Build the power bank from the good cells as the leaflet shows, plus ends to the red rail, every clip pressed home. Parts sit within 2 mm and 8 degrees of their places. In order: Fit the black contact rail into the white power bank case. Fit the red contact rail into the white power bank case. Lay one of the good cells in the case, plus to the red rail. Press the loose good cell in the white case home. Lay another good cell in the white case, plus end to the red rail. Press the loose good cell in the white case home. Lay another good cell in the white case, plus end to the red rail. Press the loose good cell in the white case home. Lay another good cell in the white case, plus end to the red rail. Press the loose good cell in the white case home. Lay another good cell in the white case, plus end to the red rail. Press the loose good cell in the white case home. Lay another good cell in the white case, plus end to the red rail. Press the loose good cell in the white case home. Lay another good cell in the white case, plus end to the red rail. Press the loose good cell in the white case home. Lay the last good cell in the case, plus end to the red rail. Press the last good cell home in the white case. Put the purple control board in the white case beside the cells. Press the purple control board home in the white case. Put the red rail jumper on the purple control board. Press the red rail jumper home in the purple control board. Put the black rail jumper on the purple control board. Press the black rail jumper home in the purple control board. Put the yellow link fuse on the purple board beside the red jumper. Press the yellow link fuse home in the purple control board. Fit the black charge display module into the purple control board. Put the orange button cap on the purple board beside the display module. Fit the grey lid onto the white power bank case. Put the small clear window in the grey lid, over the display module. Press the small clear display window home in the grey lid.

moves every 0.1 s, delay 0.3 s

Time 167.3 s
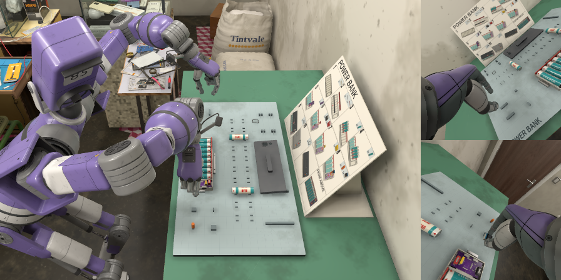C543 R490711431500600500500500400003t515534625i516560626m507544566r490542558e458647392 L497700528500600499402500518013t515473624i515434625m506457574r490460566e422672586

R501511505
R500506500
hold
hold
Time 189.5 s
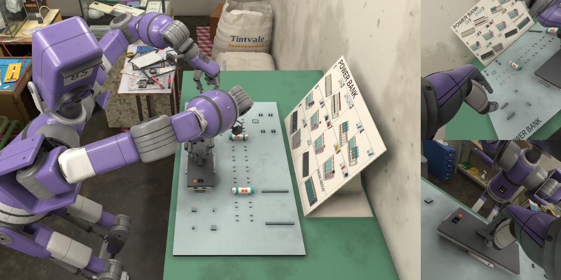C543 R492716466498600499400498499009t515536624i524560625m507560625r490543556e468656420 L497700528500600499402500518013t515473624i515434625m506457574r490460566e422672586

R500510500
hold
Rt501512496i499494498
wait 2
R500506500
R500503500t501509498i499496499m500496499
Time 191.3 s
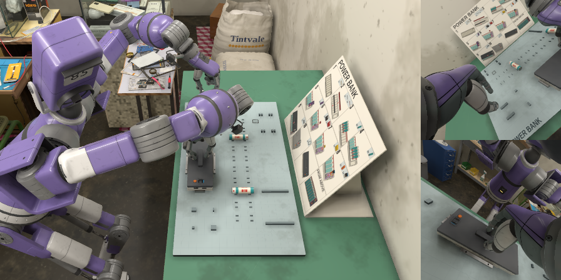C543 R491715466498600499400498499022t515529625i524566625m506566626r490542558e468656420 L497700528500600499402500518013t515473624i515434625m506457574r490460566e422672586

Lt500504501i499494501
Lt500515502i499481502
Lt500529501i499470500
Lt501532498i501472498
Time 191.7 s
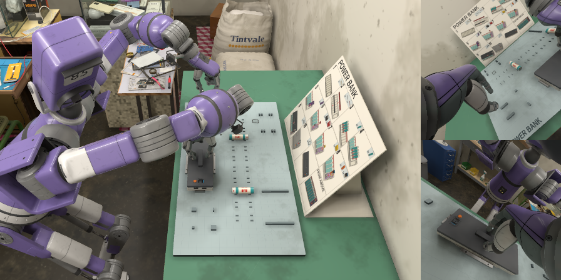C543 R492715466498600499400498499026t515527624i524567625m506567626r490540565e467656420 L497700528500600499402500518013t515473624i515434625m506457574r490460566e422672586

Lt501524497i501480497
hold
Lt500505499
hold
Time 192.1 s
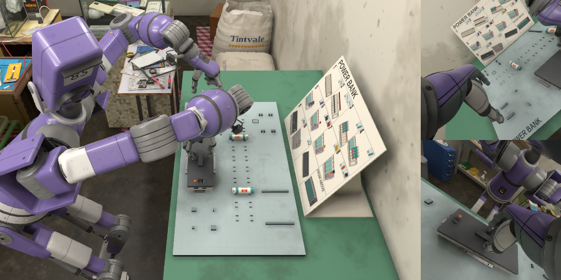C543 R492715466498600499400498499026t515527624i524567625m506567626r490540566e467656420 L497700528500600499402500518060t515504625i515401625m506457574r490460566e422672586

R500499500 L501500500500499500500t500498501i500507502
R500493500 L504501499500495500500t500492501i500513501
R500485499500499500500 L509502497500490500500t500487501i500515498
R500477494500493500500 L516504495500482500500t500488500i500511494
R500474487500486500500 L521506494501475500500t500490497i500510486
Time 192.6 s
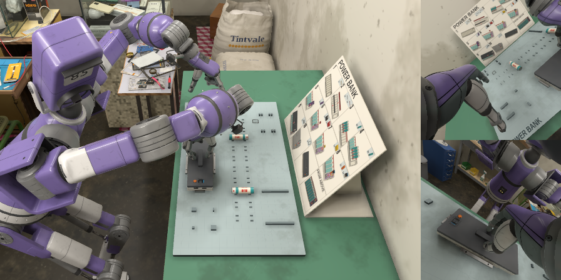C543 R492715466498600499400498499026t515527624i524567625m506567626r490540566e467656420 L497700528500600499402500518071t515513623i515395624m506457574r490460566e422672586

R501481478500474500500 L528508492501467500500t500490491i501511485
R501492470500464500500e494487495 L533509490500462500500t500488483i501510489e543484467
R500497467499460500500e490481492 L535509489500459500500t500491486i501510496e545484460
R500497466499460500500e489481486 L534508490501459500500t500490491i500506499e544489455
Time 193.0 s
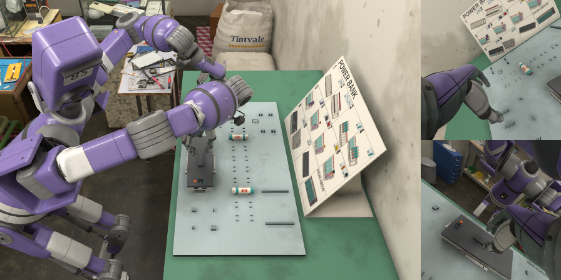C543 R492706463499600499401499489026t515527624i524567625m506567626r490540566e466652420 L503702527500600500400500492045t516497624i515416618m506457574r490460566e430669582

R500496466499459500500e489484478 L535509490501459500500t501490497i501505500e543494449
R500497465500459500500e489486472 L535510490501459499500t500496499i501504499e539498445
R500497467500461500500 L533509490501461499500t500501500i500501500e534502444
R500497468499461500500 L531509490501463500500t500499500e529502439
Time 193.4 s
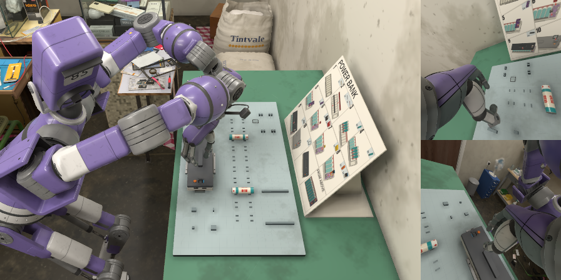C543 R492704451500600498418499443026t515527624i524567625m506567626r490540566e462645416 L516705523499600499417499444027t516485608i517428608m506457574r490460566e449663566

R500497467499460500500 L526513492500469500500e524505443
R500497466500460500500 L521517494501475499500i500501500e517513452
R500496467500460500500 L513523496501485499500t501495498i501506498m500500499r500500499e511517470
R500497467500460500500 L505527498500494499500t501499500i500500501m500500501r500500501e507516489
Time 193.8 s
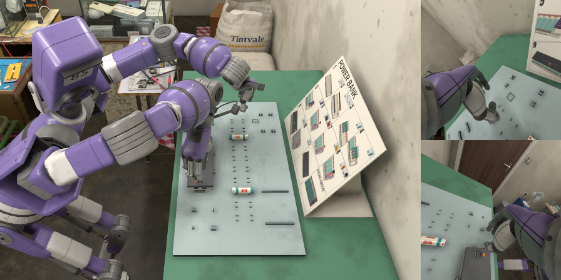C543 R492702435501600499472499404026t515527624i524567625m506567626r490540566e457640402 L532710519499600499470499405020t516479607i517431607m506457574r490460566e465663541

R500497467499459501500e473520442 L501522500i500498500r500500501
R500496467499459501500e473536438 L500514500500500500500t500501501
R500497466500461500500e471548441 L501507500i500499500
R500498466500460500500e465553446
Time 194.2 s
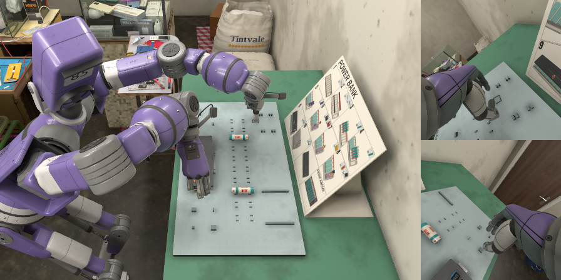C543 R493701420501600500532499405026t515527624i524567625m506567626r490540566e447640381 L538719517500600500494500400014t517474606i518434607m506457573r490460565e470669527

R500497466500460500500e459550455 L500500500
R500497466499460500500e456545464
R500497468499464500500
R500498472499468500500
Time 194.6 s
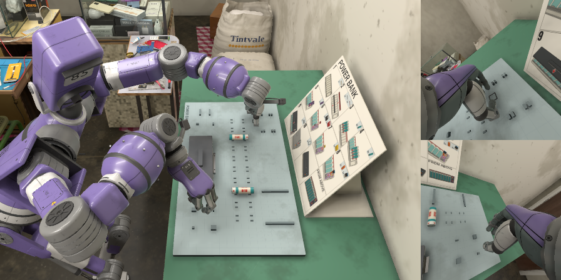C543 R493699406501600500581499441026t515527624i524567625m506567626r490540566e435659355 L539723517500600500494500400016t517475607i517431608m506457575r490460566e471671527

R501498478500473500500
R500498483500479500500
R500499487500485500500
R500500492500491500500
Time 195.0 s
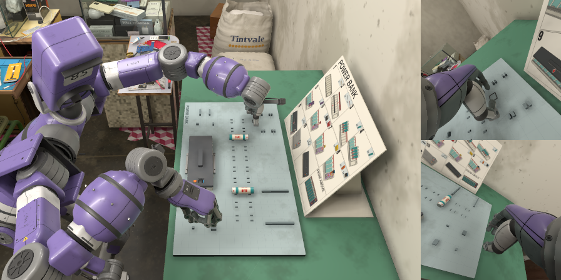C543 R493698393501600500599499486026t515527624i524567625m506567626r490540566e417673343 L538723517500600500494500400016t517475607i517431608m506457575r490460566e471671527

R500500496500495500500
hold
hold
L499504501
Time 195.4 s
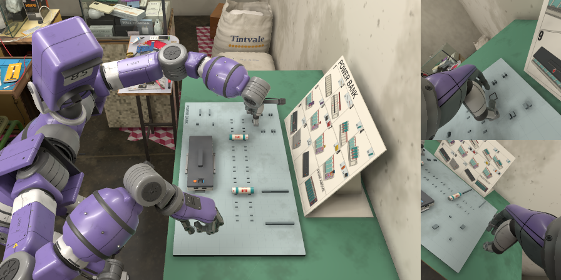C543 R493697386501600500599499516026t515527624i524567625m506567626r490540566e412676341 L538723517500600500494500400016t517475607i517431608m506457575r490460566e471671527

L498508501
L499509501500500499500
L500507500t500497500i500503500
L500504499t500495500i500505500
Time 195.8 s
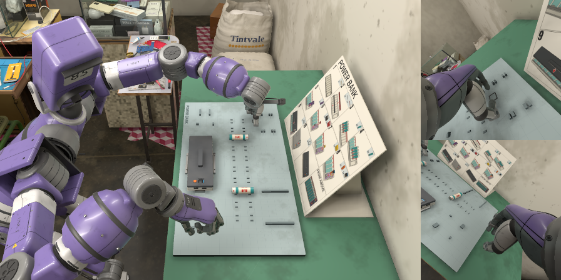C543 R493697386501600500599499517026t515527624i524567625m506567626r490540566e412677341 L538724517500600500494500400016t517475607i517431608m506457575r490460566e471671528

L500502499
Li500505500
L500501500t500498500i500505501
hold
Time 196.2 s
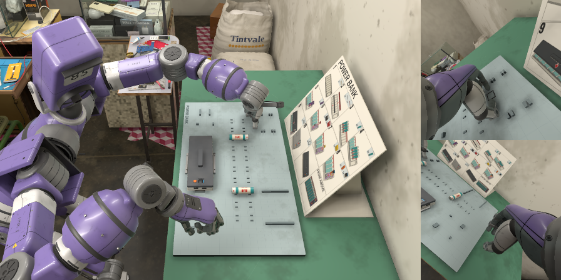C543 R493697386501600500599499517026t515527624i524567625m506567626r490540566e412677341 L538727517501600500494500400013t517473607i517434608m506457575r490460566e471673529

Lt500498500i500505500
Lt500497500i500505500
Lt500500499i500502499m500500499r500500499
Lt501497498i501504498m500500497r500500497
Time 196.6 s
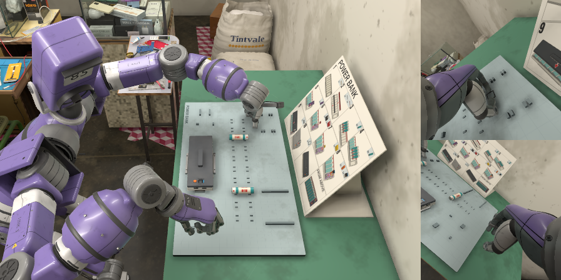C543 R493697386501600500599499517026t515527624i524567625m506567626r490540566e412677341 L538727517501600500494500400006t517470607i518439608m506457575r490460566e471673529

hold
Lt501495498i501505498m500500497r500500497
Lt500496498m500500497r500500497
Lm500500497r500500497
L500499500m500500497r500500497
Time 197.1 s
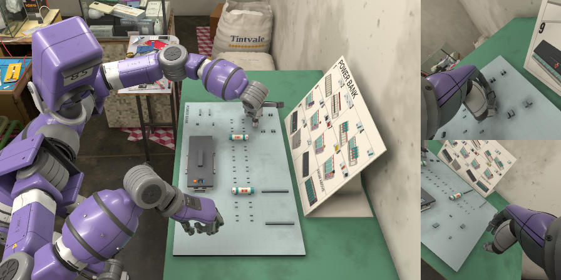C543 R493697386501600500599499517026t515527624i524567625m506567626r490540566e412677341 L538727517501600500494500400006t518470607i518440608m506457573r490460564e471673529

L500496500
L500489500m500500497r500499498
L500482500
L498472497
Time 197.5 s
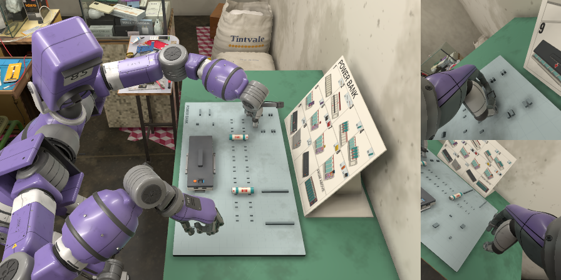C543 R493697386501600500599499517026t515527624i524567625m506567626r490540566e412677341 L538727517501600500494500400006t518469607i518440608m506457569r490459560e471672529

L495465493m500499498r500499499
L486474478500499500500e496477491
L477486464e496474486
L472495458501499501500e497483485
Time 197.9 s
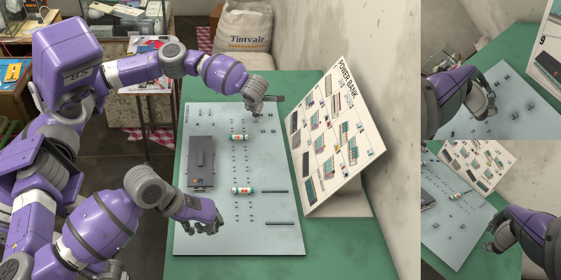C543 R493697386501600500599499517026t515527624i524567625m506567626r490540566e412677341 L538719517501600500494500400006t518469607i518440608m506457566r490459558e470669528

L471499455500499501500e499490483
L470501453500498500500e498489479
L471500455e497488476
L470500454e495486472
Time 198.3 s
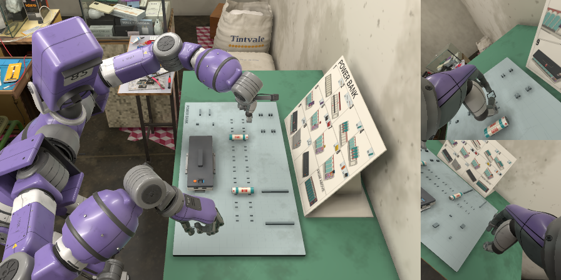C543 R493697386501600500599499517026t515527624i524567625m506567626r490540566e412677341 L529711504501600500495500400006t518469607i518440608m506456564r490458558e468660524

L470500454499499501500e495489470
L471500455499498501500
L472501456e501508473
L472501456500499500500e499507471
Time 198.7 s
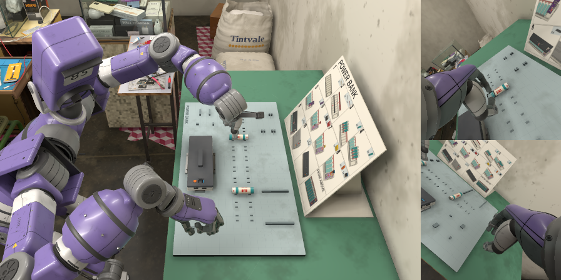C543 R493697386501600500599499517026t515527624i524567625m506567626r490540566e412676341 L517711483502600500497500400006t518469607i518440608m506456564r490458558e467654514

L471501455500499500500e493500466
L471500454e489498462
L474502459499499500500e490501465
L480509469e494506473
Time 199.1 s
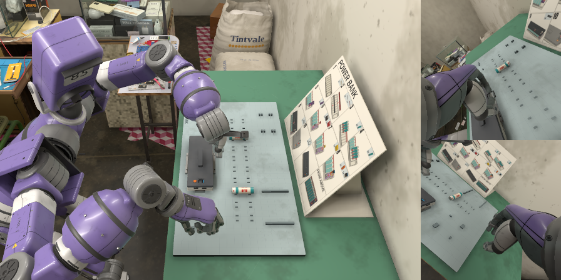C543 R494697386501600500599499517026t515527624i524567625m506567626r490540566e412676341 L504711464501600500499500400006t518469607i518440608m506456564r490458558e466655501

L486517479500499501500e498513482
L494517490e501513492
L498513496e503511499
L500507500499500500500
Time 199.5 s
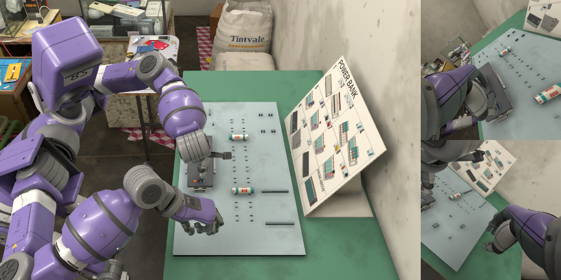C543 R493697386501600500599499517026t515527624i524567625m506567626r490540566e412676341 L493713446502600500501500400006t518469607i518440608m506456564r490458558e462656486

hold
hold
hold
L500500500
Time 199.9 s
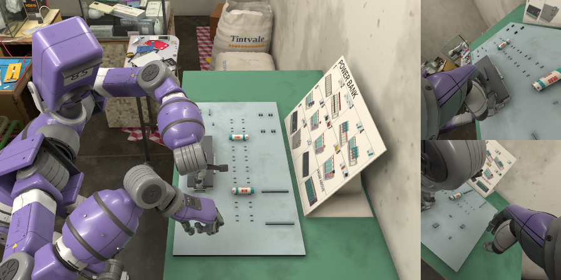C543 R493697386501600500599499517026t515527624i524567625m506567626r490540566e412676341 L492718443501600500501500400006t518469607i518439608m506456564r490458558e463660484

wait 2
L500502500500501500500
L501503501500502499500
L501504501
L500503500t500497498i501504498e502505501
L499503500t500499499i500501499
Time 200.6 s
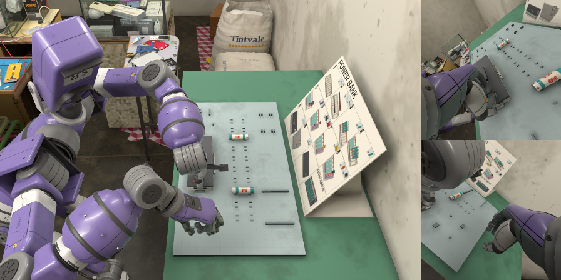C543 R493697386501600500599499517026t515527624i524567625m506567626r490540566e412676341 L492719443501600499501499400006t518469607i518439608m506456564r490458558e463660485

L500502500t500501500i500499500
Lt500502500
Lt500503500i500498500
Lt500503500i499495500m500501504r500501503
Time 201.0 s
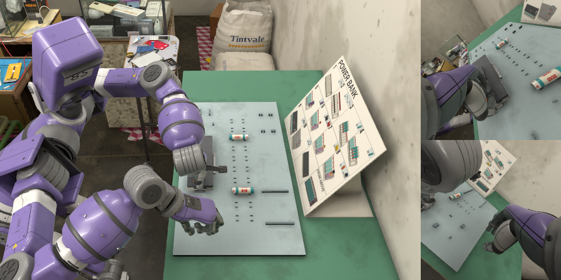C543 R493697386501600500599499517026t515527624i524567625m506567626r490540566e412677341 L492720443502600500499500400006t518469607i518439608m506456564r490458558e464662485

Lm500500506r500501505
L500496500t499500500m500500506r500501505
L500492500t500496500i501504500m500500507r500501506
L500490500t500494500i501506500r500501504e497492499
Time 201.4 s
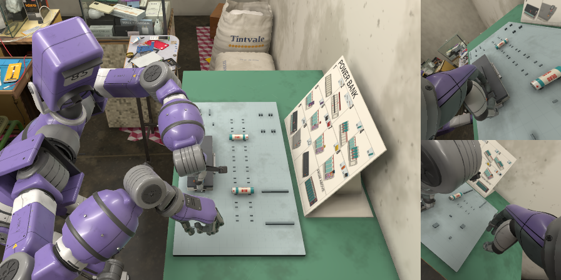C543 R493697386501600500599499517026t515527624i524567625m506567626r490540566e412677341 L492720443502600499499499400010t518472607i518437608m506456565r490458558e464662485

L500491500e496490498
L500494500i500506500
Li501506500
L500500500t500499499i501506499
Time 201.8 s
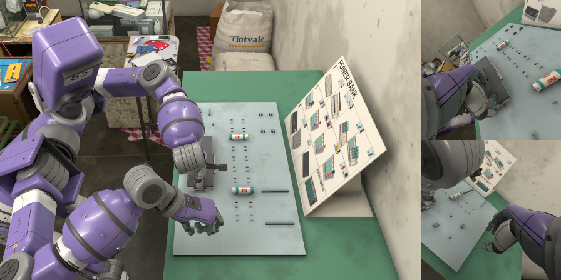C543 R493697386501600500599499517026t515527624i524567625m506567626r490540566e412677341 L492718443502600499499499400007t518469607i518438608m506457574r490460566e464660485

Lt500498499i501506499
Lt500497500
Lt500496500
Lt500496500
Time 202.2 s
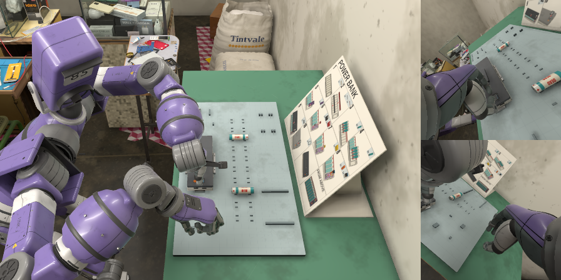C543 R493697386501600500599499517026t515527624i524567625m506567626r490540566e412676341 L492716443502600499499499400000t518466607i519445608m506457574r490460566e463658485

Lt500496500
L500501500t500496500
L500506500500501501500t500495500
L500511500501501502500t500498498i500503498m500500499r500500499
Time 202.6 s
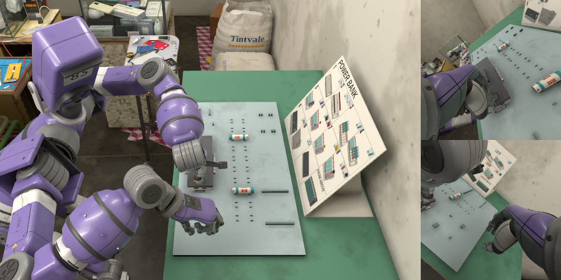C543 R493697386501600500599499517026t515527624i524567625m506567626r490540566e412676341 L492716443502600499499499400000t518463606i519448608m506457574r490460566e463658485

L500511500m500500497r500500497
L500509500t500499498
L500507500m500500497r500500497e503508503
L500508500t501496499i501504499m500500497r500499498e504510502
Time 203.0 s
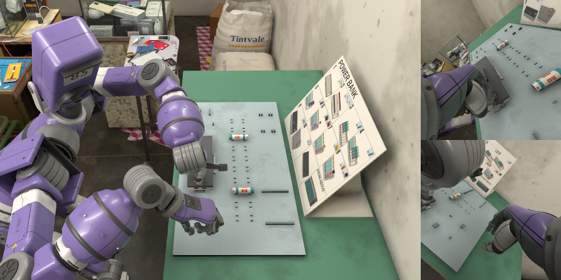C543 R493697386501600500599499517026t515527624i524567625m506567626r490540566e412676341 L492718443501600500499500400000t517459607i519448608m506457575r490460566e463660485

R501500500 L500509500t501493497i501506498m500500497r500499498
L500510500t501492497i501507497m500500497r500500497
Lm500500497r500500497
Lm500500497
